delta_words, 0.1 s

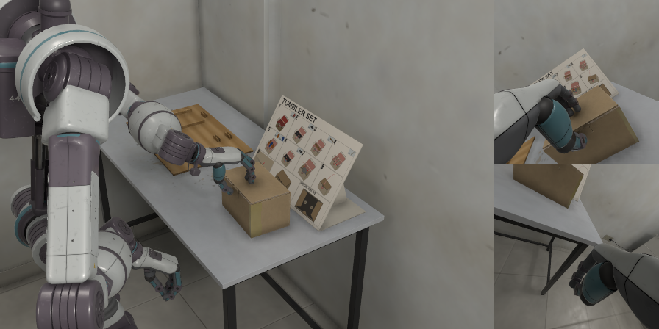R -251 1243 1356, 1 100 0, 100 -1 8, 0, tips 18 56 149, 31 62 154, 4 63 154. L -39 1057 1633, 31 94 15, -83 35 -43, 51, tips 21 -22 153, 33 -93 155, 9 -94 155. Base. Camera 1926, -1 52 86, 100 1 0

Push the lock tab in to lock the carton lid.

R right 0t502499499i500498499m501500500 L left 3 up 1 near 1 tipaway 0 open 4t500503500i500497500m500497500 B500500500
